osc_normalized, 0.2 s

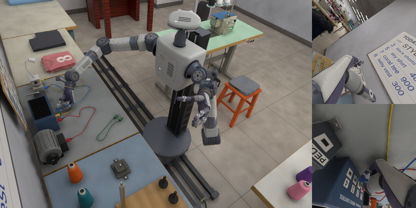R 758 -279 847, 85 51 -10, -16 7 -98, 2, tips 14 35 125, 16 58 126, 7 45 63, -10 43 57, -21 42 51. L 448 433 1268, 96 -23 13, -24 -97 1, 96, tips 15 12 123, 21 -106 124, 4 -106 125, -13 -107 122, -28 -104 102. Base. Camera 940 752 1851, -50 -50 -71, -76 65 8

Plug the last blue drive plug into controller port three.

[0.022, -0.004, 0.000, 0.000, 0.000, 0.000, 1.00, 0.000, 0.000, 0.000, 0.000, 0.000, 0.000, 0.000, 0.000, 0.000, 0.000, 0.000, 0.000, 0.000, 0.000, 0.000, 0.000, 0.000, 0.000, 0.000, 0.000, 0.000, -1.00, 0.000, 0.000, 0.000, 0.000, 0.000, 0.000, 0.000, 0.000, 0.000, 0.000, 0.000, 0.000, 0.000, 0.000, 0.000, 0.000, 0.000, 0.000]
